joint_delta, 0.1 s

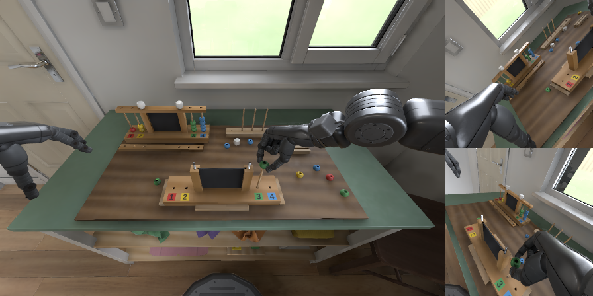R joints 133 60 -116 127 97 -41 43, 417 -110 165, -16 32 -93, 86 50 2, 10, tips 16 27 125, 16 60 126, 6 44 67, -10 42 60, -22 41 54. L joints 111 94 -67 133 97 -82 27, 355 333 223, 0 0 -100, -97 26 0, 96, tips 15 12 123, 21 -106 124, 4 -106 125, -13 -107 122, -28 -104 102. Torso joints 185. Base. Head 0 37. Camera 158 1 488, 69 0 -72, 0 -100 0

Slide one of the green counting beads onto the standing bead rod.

R493496463509458534518490t501505499i501495499m500500500r500500500l501500500 L501500501500501499500500 B500500500
